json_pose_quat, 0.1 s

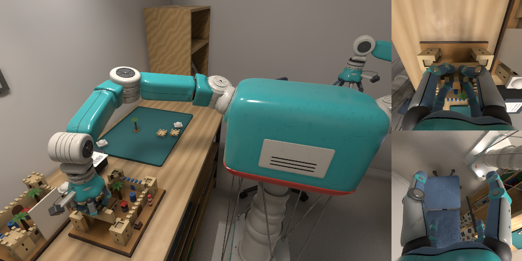R 344 -240 261, 0 0 -100, 0 100 0, 126, tips 0 -73 123, 72 0 123, 0 72 123, -72 0 123. L -376 522 129, 0 2 -100, -69 72 1, 15, tips 0 13 123, 14 0 122, 0 -15 122, -15 0 123. Base. Camera -661 158 632, 81 22 -54, 27 -96 1
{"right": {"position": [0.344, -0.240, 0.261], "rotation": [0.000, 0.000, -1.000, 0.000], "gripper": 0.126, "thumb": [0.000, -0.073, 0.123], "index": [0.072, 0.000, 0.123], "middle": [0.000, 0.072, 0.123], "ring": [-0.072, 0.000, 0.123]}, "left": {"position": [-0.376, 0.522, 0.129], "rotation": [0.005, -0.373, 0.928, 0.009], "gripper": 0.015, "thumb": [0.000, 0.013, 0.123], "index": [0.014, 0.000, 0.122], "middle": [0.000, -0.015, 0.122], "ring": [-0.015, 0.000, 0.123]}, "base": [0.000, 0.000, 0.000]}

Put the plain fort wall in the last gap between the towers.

{"left": {"position": [-0.377, 0.521, 0.119], "rotation": [0.008, -0.373, 0.928, 0.012], "gripper": 0.000, "thumb": [0.000, 0.003, 0.117], "index": [0.000, 0.001, 0.115], "middle": [-0.002, -0.001, 0.115], "ring": [0.002, 0.001, 0.114]}}
